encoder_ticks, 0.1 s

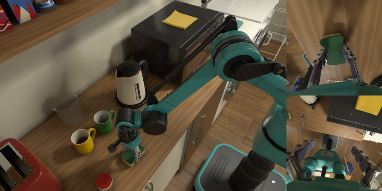R joints -19 11 81 0 90 19, 496 -15 485, 0 0 -100, 0 -100 0, 116. L joints 37 57 143 0 90 53, 502 538 20, -1 0 -100, 100 0 -1, 45. Torso joints 297. Camera 180 809 846, 45 -51 -74, -78 -62 -4
1830,2174,2970,2048,3071,2266,116,2472,2693,3673,2046,3077,2646,45,297

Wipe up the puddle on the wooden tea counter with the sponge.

1831,2174,2970,2048,3072,2265,116,2439,2719,3640,2048,3071,2678,42,297
